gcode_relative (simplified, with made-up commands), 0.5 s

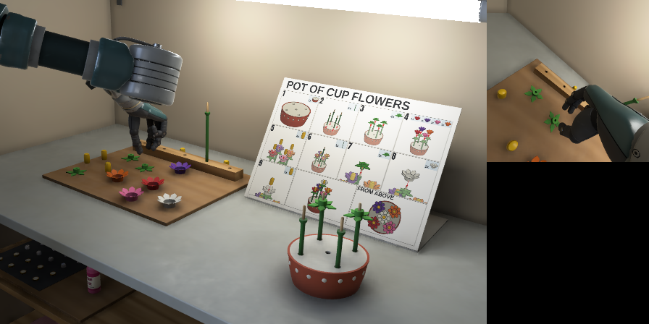R 567 -271 70, -1 -1 -100, 96 -28 0, 26, tips 15 26 124, 24 67 125, 6 67 125, -10 41 66, -22 39 59. Base. Camera -699 -898 543, 90 26 -34, 29 -96 3

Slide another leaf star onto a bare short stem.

G91 G1 X1.8 Y3.5 Z-7.6 A0.2 B-0.1 C0.3 S26.1
